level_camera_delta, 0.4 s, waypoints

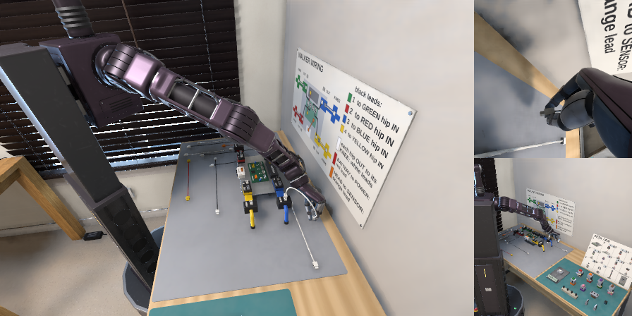R 212 613 463, -12 86 -49, 92 -9 -38, 0, tips 4 33 104, 14 46 105, 6 38 53, -8 36 47, -18 35 43. Base. Camera 646, -5 60 80, 100 8 0

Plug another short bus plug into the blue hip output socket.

R494514487500506500500t509511497i501492497r500500500l500499501 B500500500
